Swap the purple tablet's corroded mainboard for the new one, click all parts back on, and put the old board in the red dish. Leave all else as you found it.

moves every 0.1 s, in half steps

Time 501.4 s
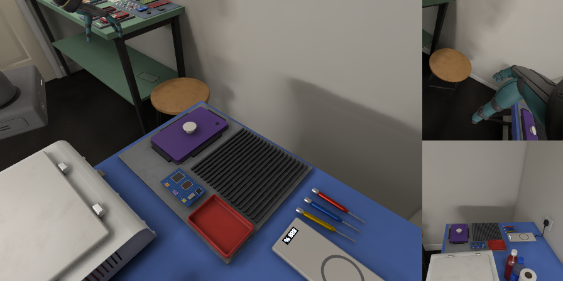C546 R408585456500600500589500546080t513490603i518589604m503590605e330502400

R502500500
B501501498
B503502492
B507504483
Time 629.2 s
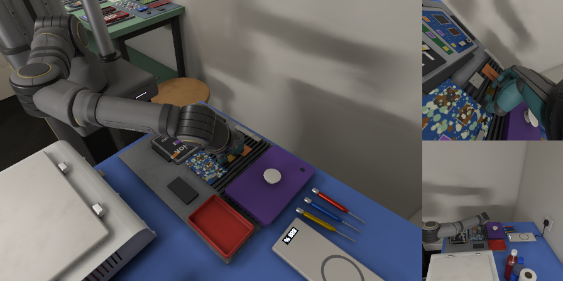C546 R507621353500600500573500568009t515523591i515553592m506537556e415568353

R498488500t500508496i501492496m500500498
R496474506t500509496i501491496
R486468529t501510496i502490495m500500499
R475474561500498500500i502489495
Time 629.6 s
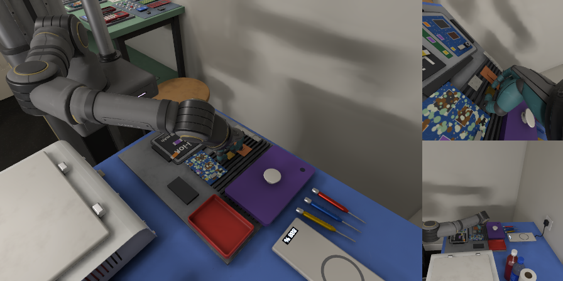C546 R507618354500600500573500568009t515523591i515553592m506537554e414566353

R463484588500496500500t501511495m500500501e448478491
R456492606502494500500t501512494i502488494e446480493
R452496614502494500500e450484493
R450500615502494500500t501513493i503487493
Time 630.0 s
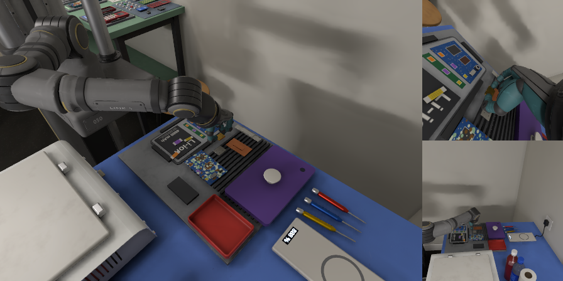C546 R500617370500600499572500570009t515523591i515553592m506537555e406562352

R454500610
R459504596502496500500t500514493i502486492m500501499
R470510568502496500500
R482516541t501515492i501485491m500501498
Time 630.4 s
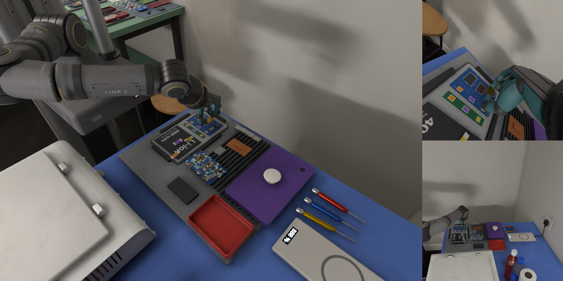C546 R493617386500600500570500571009t514523591i515553592m506538555e401558351

R491516518
hold
hold
hold
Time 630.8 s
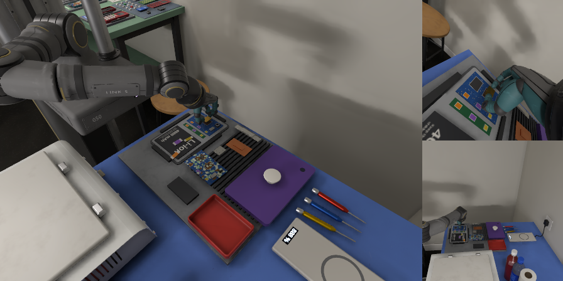C546 R492619388500600500570500572009t515523591i515553592m506538553e401558351

hold
R502508498
R502516498500498500500
R502520498
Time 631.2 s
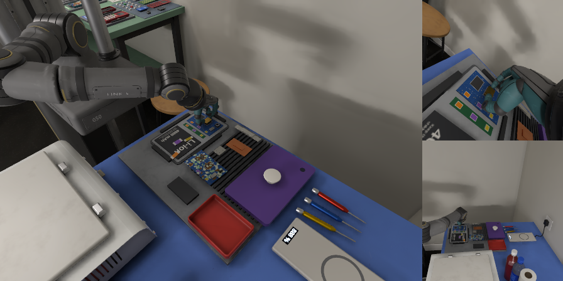C546 R493621388500600500569500572009t515523591i515553592m506538553e401559351

R502520498
R500520498
R500522498
R500522500
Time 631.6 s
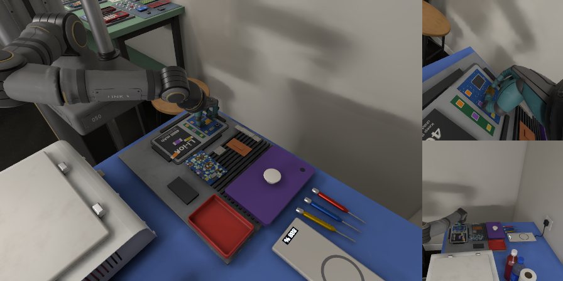C546 R493622388501600500569499572010t515523590i515554591m506538553e401560351

R500520500498500502500
hold
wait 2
R500512500
R500506500
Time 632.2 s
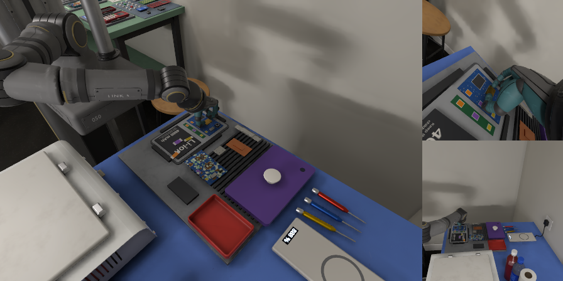C546 R493622388501600500569500572010t515524590i515554591m506538553e402559351

R500500500
R500496500t501512496i502487495
Rt500504498i500495498
Rt500500499i500501499
